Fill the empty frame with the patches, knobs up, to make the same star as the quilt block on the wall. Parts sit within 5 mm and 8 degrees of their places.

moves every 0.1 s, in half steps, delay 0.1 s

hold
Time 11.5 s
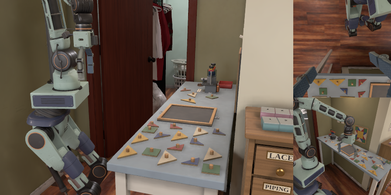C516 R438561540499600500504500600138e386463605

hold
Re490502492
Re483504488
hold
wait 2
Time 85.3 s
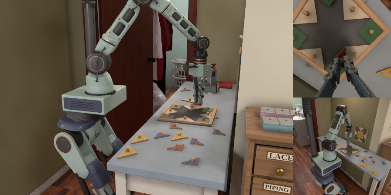C516 R564602600499600500439500579011e496479589

R500514500
hold
hold
hold
R500504500
R500510500
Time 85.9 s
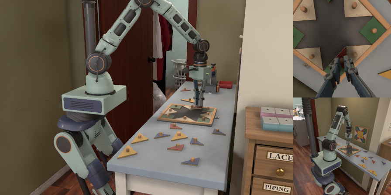C516 R565605600500600500438500578011e497480588

R498516499
R500518500
R501514503
R503506505
R503502503
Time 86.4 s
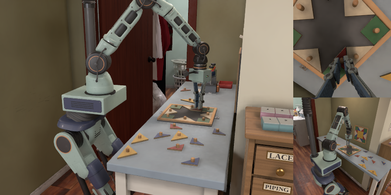C516 R565609600500600500438500578011e499481589

hold
hold
hold
R500500500499500502516
hold
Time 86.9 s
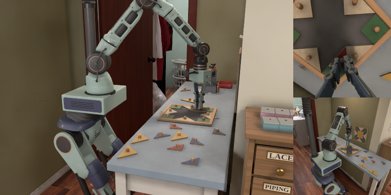C516 R565609600500600500438500579011e499482589

R500500500500500500500
hold
hold
hold
R500492500
R500478500
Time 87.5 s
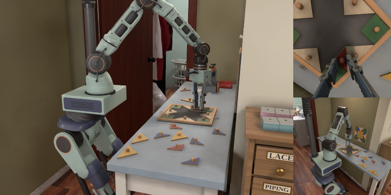C516 R565609600499600500438500579028e500482589

R499470508500502500500
R498470525500506500500
R500480546500512500500
R500490565500518500500
R502498585500522500500
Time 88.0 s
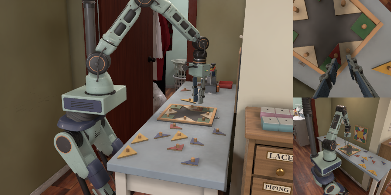C516 R565603607500600500443500582028e496480591

R499500599500524500500
R498502602500526500500
R499500605502528501500
R500500603502528501500
R499500605500526500500
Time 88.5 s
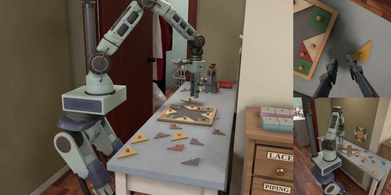C516 R564603634499600500465500594028e498482604

R499500605500526500500
R499500605500528500500
R500500603503528499500
R499500605503526499500
R499500605500526500500
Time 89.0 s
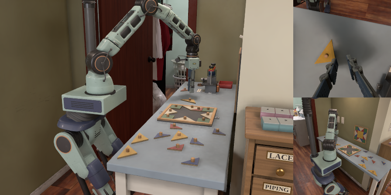C516 R563603662499600500490500599028e500488619

R499500607500528500500
R499502605501528498500
R498500602503526499500
R499500601502526501500
R498502596500524500500
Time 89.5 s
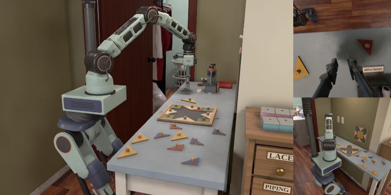C516 R562603690499600500515501599028e501500635

R500510584501520498500
R499518567503516499500
R500524546503512499500
R501528530501508498500
R499528515500504500500
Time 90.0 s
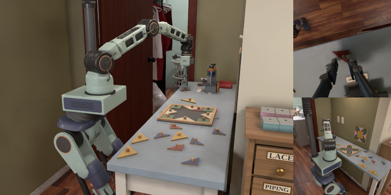C516 R562607708499600499531501595028e502515648

R501524504
R503516499
R501506498
hold
hold
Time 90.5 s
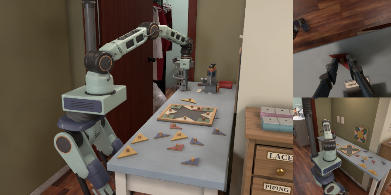C516 R562611709499600499532501595028e503519649

hold
R500500500500500500472
hold
hold
hold
hold
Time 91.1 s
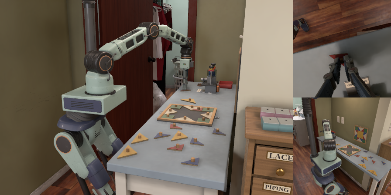C516 R562611709499600499532501595012e503519649

hold
R500494500
R500480500
R500466494
R496462480
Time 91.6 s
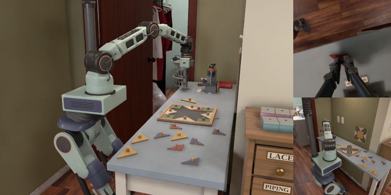C516 R562608709499600500532501595012e502518649

R492464460
R487470437500498500500
R483480418500496500500
R481490405
R479498396499498502500
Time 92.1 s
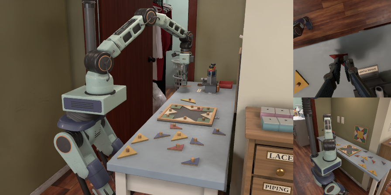C516 R559601694500600500530500595012e499502640

R478500394499496502500
R478500394e474446451
R477500396497498501500e475454454
R478502394497496501500e476458450
R479500392
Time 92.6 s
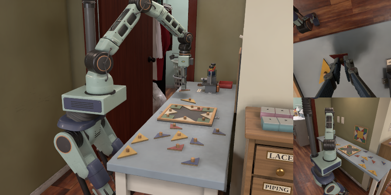C516 R554601665499600500527500596012e492485625

R478500394497498501500
R478500394497498501500
R478500394499496502500
R477500396500496500500
R477500396
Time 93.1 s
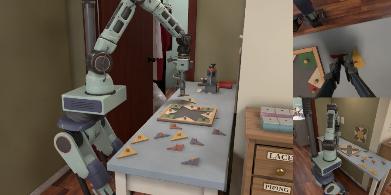C516 R548601636499600501524500597012e486476611

R478500394497498501500
R478500394497496501500
R477500396499496502500
R478500394
R480500394498496499500
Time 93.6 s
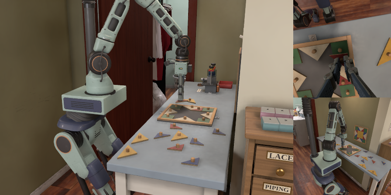C516 R542601608499600501522499598012e480471599

R480500394
R478500394497496501500
R479502403
R482502414
R486506434498498499500
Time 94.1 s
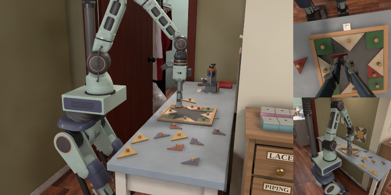C516 R537601580499600500519500598012e477469590

R490512455
R495518477
R499522491
R501518498
hold
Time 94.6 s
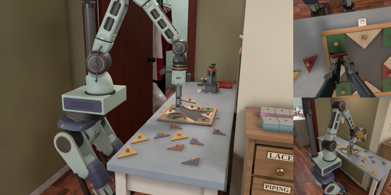C516 R536605572499600500518500598012e479470586

hold
R499500502
hold
R500504500
R502508501
R502512501
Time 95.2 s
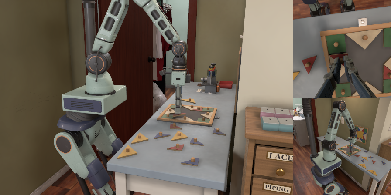C516 R536606572499600500518501598012e480470586

R500516500
R499516497
R499510496
R499504496
R499502497
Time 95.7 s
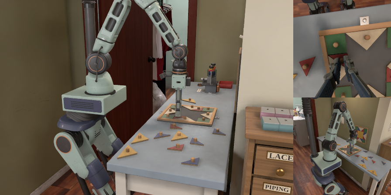C516 R536609571499600500518500598012e482471586

hold
hold
R500502500500498500516
hold
hold
hold
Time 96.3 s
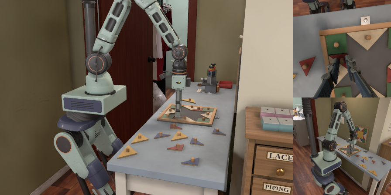C516 R536610571499600500517500599026e483471585

hold
hold
R500492500
R500478500
R499468491500504500500
R497468476500510500500
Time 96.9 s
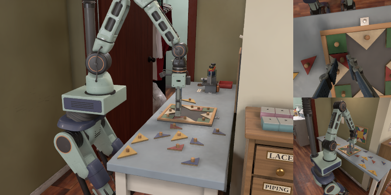C516 R536607571499600500517500599028e481471586

R494478454500516500500
R491490432500522500500
R490498410500530500500
R488500397500534500500
R485500392500536500500
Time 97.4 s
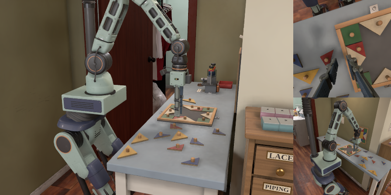C516 R534603554499600500537500593028e479470582

R485500392500536500500
R486500390500538500500
R486500390499538502500
R487500393498536499500
R487500393498536499500
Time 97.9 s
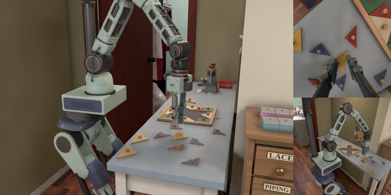C516 R531603524499600501567500575028e484474571

R484500394498536499500
R487500399498534499500
R490506415498530499500e525530464
R491516432498524499500
R495526452498516499500
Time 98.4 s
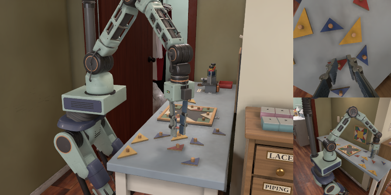C516 R528604498499600501586500551028e490481559

R495528471498510499500
R499528485
R499524496
R500516500500500500500
hold
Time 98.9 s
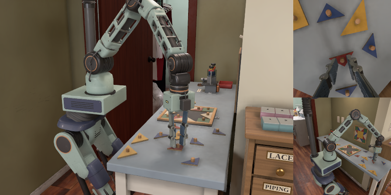C516 R527611493500600501589500545028e494487554

R500502500
hold
hold
R500500500500500500472
hold
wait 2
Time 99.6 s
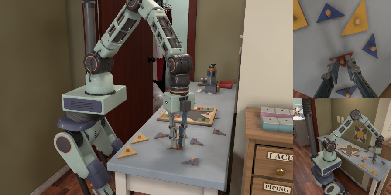C516 R527611493500600501589500545016e494487553

hold
hold
R502492501
R502480501
R500468506500498500500
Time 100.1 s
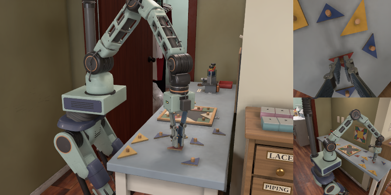C516 R528610493500600501589500545012e494487553

R501462517500494500500
R503462535500486500500
R506470552500478500500
R509480570501472503500
R509492583501466503500
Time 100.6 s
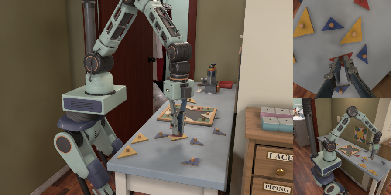C516 R528601502500600500583500556012e489481560

R509500589502464501500
R508502591500462500500
R510500590500462500500
R510500590502464501500
R509500589502464501500
